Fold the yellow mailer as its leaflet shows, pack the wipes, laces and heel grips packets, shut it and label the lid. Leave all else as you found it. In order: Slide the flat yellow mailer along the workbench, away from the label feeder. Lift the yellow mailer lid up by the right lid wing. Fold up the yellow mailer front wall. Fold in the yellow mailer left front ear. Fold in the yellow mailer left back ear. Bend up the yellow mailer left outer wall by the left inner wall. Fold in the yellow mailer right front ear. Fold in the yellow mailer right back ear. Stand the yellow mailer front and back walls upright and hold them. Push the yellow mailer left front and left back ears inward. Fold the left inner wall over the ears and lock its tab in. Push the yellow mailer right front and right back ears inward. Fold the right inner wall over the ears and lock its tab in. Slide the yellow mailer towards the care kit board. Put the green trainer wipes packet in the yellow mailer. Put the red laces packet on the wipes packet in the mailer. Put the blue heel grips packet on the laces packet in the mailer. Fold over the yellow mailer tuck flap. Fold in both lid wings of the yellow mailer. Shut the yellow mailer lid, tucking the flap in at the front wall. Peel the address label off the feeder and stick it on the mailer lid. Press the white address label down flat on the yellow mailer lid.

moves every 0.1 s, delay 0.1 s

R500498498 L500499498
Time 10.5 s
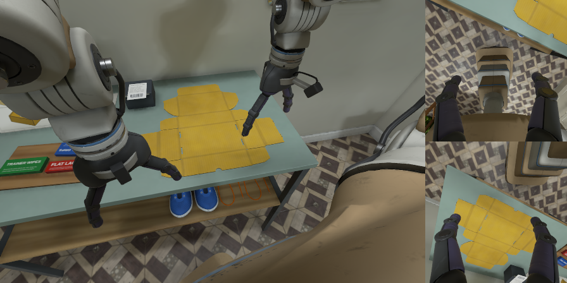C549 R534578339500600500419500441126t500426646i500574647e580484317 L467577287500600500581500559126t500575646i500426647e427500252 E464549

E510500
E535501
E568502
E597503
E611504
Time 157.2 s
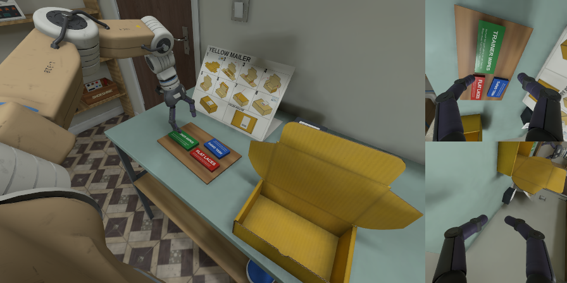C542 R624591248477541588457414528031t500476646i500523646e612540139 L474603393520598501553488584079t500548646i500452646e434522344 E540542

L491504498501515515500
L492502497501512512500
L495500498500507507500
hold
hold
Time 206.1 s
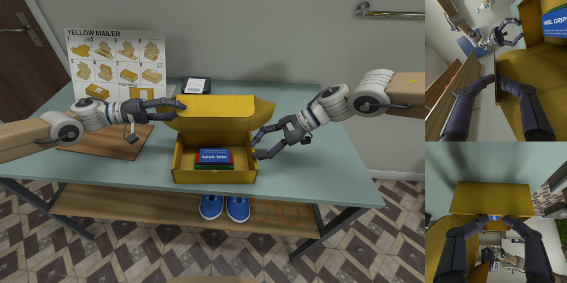C547 R531605342429570500500500400024t500479646i500520647e606530294 L479576352600499509497591541000t500505645i500493646e391554290 E500547

L499511511514499502500t500472481i500543465
hold
hold
Rt500497501 L499504500499500501500
Ri500507503
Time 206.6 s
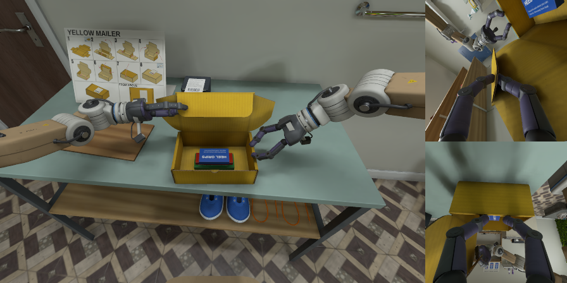C547 R531605342429570500500500400024t500479646i500520646e606530294 L479579357600499510495580560000t500505645i500492646e397558292 E500547

hold
hold
Ri500508503 L499499494489500500500
L499494489479500499500
L499491487475500498500
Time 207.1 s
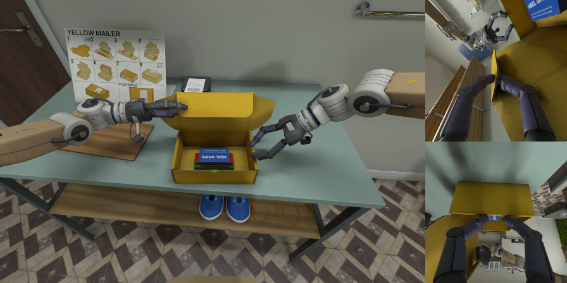C547 R531605342429570500500500400024t500479646i500520647e606530294 L479578356600499510496585552000t500505645i500493646e396557292 E500547

Ri500508502 L499489487474500498500
L499487491474500498500
L499486495475500498500
L499485497475500498500
L499486497477500498500e497494500
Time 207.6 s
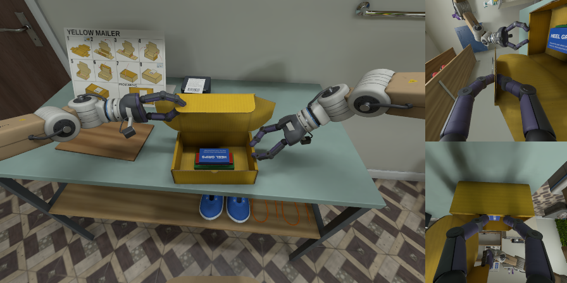C547 R531605342429570500500500400025t500479646i500520647e606530293 L479572351599500510499600508000t500505645i500493646e389554288 E500547

L499491497485500498500
hold
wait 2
Lt500485492i500525486
Lt500499500i500501500
Lt500502500i500498500
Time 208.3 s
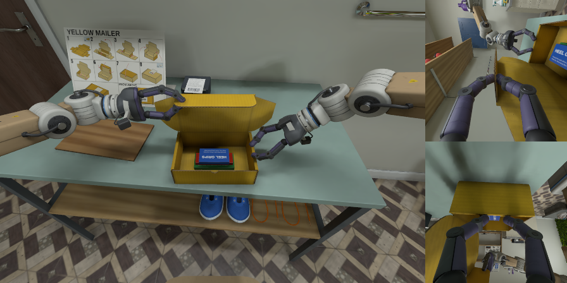C547 R531605341429570500500500400025t500479646i500520647e606529293 L479570350599499510502600490000t500506645i500493646e387552287 E500547

Lt500504500i500496500
Lt500511499i500491499
Lt500514500i500487499
Lt500511501i500489500
Lt500505501i500494501
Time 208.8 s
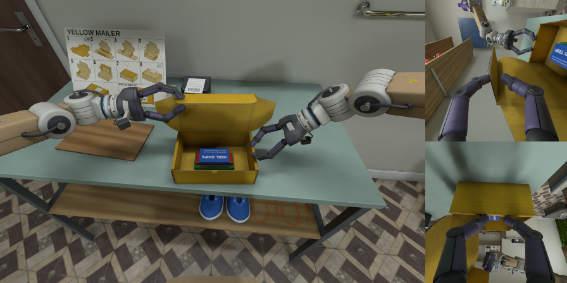C547 R531605341429570500500500400025t500479646i500520647e606529293 L478570351599499510502600491020t500519645i500482646e387552287 E500547

Li500499501
hold
hold
Rt500497500
hold
hold
Rt500498501i500507503
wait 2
L500499500
hold
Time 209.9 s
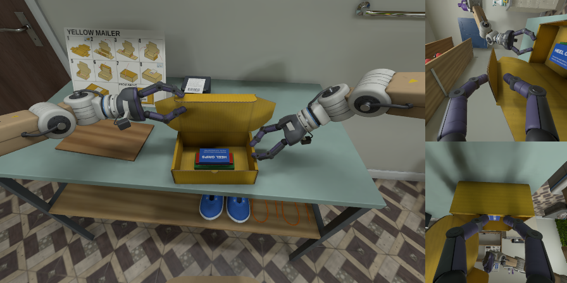C547 R531605341429570500500500400025t500479646i500520647e606529293 L478570351599499510502600491026t500521646i500479647e387552287 E500547

hold
L501499499
hold
R501504498t500497500i500508502 L498499499
R504499497 L486498500498500500500
R507492497t500495500i500510502 L474497501497500500500t500501500i500499500
R508486498t500497500i500509501 L467496500496501500500
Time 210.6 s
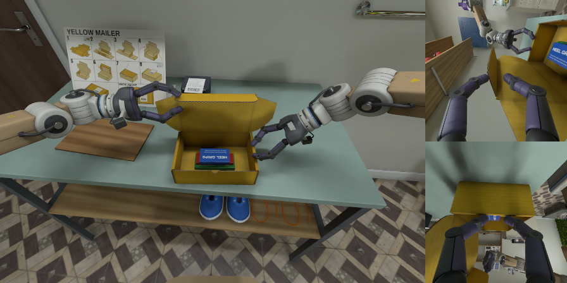C547 R532604341429571500499500400031t500477646i500524648e606529293 L474570351599500510502599489026t500521646i500479647e387552286 E500547

R509483499t500499500i500501499 L465496500495501500500t500503500i500498500
R512486500500502502500t500502500i500496498 L459495501491500500500t500502500i500498500
R516490501500504505500t500501500i500494498 L455494501488501499500t500502500i500498500
R517491501501505506500t500504499i500490497 L462496502497502502500
R518491502501505506500t500499500i500498500 L476501503510504506500
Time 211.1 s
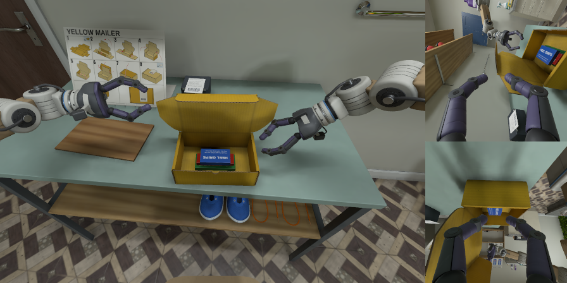C547 R538598342426568503495500400033t500476646i500525647e612527289 L453568352600501509502597475031t500524646i500477647e381550282 E500547

R518491502501505506500t500499500 L488503504520506509500
R518492502501505507500i500503501 L495505504524507509500t500501500i500499500
R517491502501505507500e512504490 L498506504526506510500
R517491502500505506500 L499506503527506510500
R517491502501505506500 L499505503527506510500
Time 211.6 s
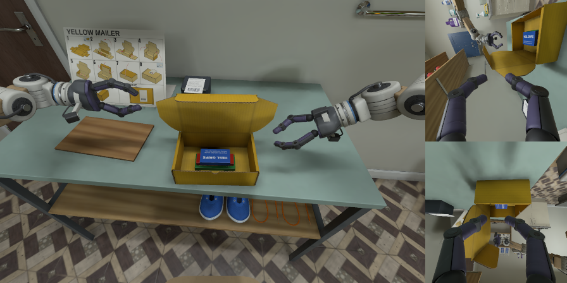C547 R547594343420559512486501401032t500475646i500524647e620529282 L447572355599515502485598515033t500525646i500476647e385546287 E500547

R517492502501505506500t500499500i500501500 L498506503526506510500
R515491503501505506500 L498505504526506510500
R514490506500504505500 L498505503527506510500
R510490511500502503500 L498506503527506510500e508495506
R505490514t500499500i500501500 L498506503526506510500
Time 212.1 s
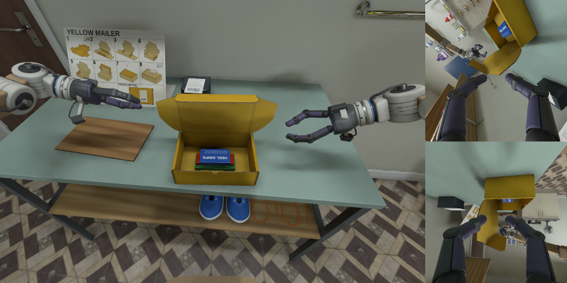C547 R555589347416551519478500403034t500475646i500525647e625531276 L446576358595531502474574562033t500525646i500475647e389541290 E500547

R502491515 L498506503525506509500
R502491515 L497506502526506509500t500501500i500499500
R500491515 L497505502526506510500
R498490515 L498505502526506510500
R494492512 L499505502524505509500
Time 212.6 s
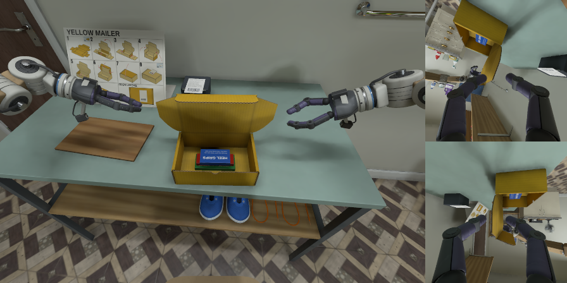C547 R556585356416550519478499402035t500474646i500525647e621531281 L445580360589545511473531591035t500526646i500475647e390535291 E500547

R491494510501501500500 L500504501521505507500
R491496507 L508503500515504505500
R492496505 L516502499510502504500
R495497502 L513499498
L505498498502500501500
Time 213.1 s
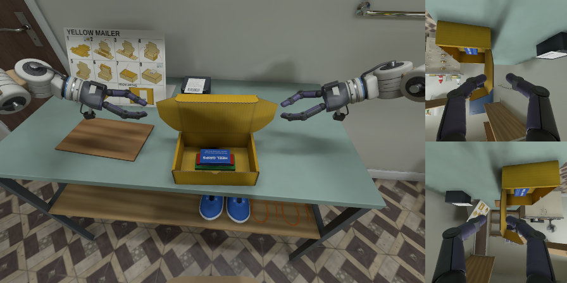C547 R552583361416550520477500403035t500474646i500525647e616531286 L448583362585550519478500598035t500526646i500475647e390527290 E500547

hold
R500498499500500500500
hold
hold
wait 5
R493499498t500502500i500496499 L508498497t500498500i500501500
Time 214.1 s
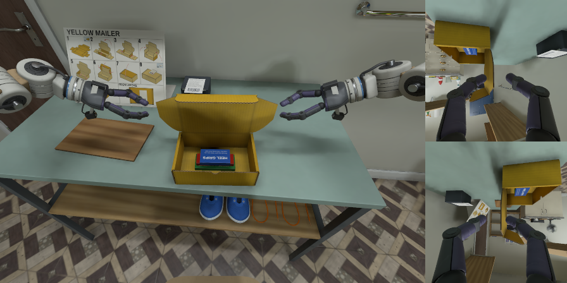C547 R552583361416550520477500403035t500474646i500525647e616531286 L449583362585550519478500598035t500526646i500475647e390525290 E500547

R487499497500501500500t500507498i500489497 L516498497t500499500e503500502
R486499496t500504499i500494498 L519498498500501500500t500494498i500510497e504503503
R486498495500501500500t500511497i500484495 L519499497t500496500i500505500e506503505
R486498496t500501500i500499500 L518499497t500491498i500513496e507501504
R487498496500501500500t500508498i500489497 L516498498t500498501i500501501e504503504
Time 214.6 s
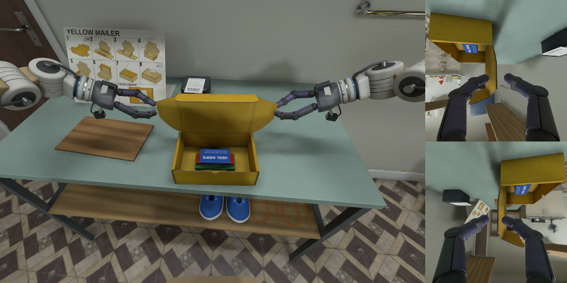C547 R547583360416550521476500403021t500480645i500517644e616531286 L456583361585550518479500598025t500522645i500480646e391525291 E500547

R489499497t500499501i500502502 L514498498500501501500t500494498i500509497e505504505
R491499497t500506499i500491498 L512498498t500502501i500496502e506503505
R494499498t500496503i500508504 L507499498500500500500
Rt500496502i500508503
R499498498t500495502 L500499498
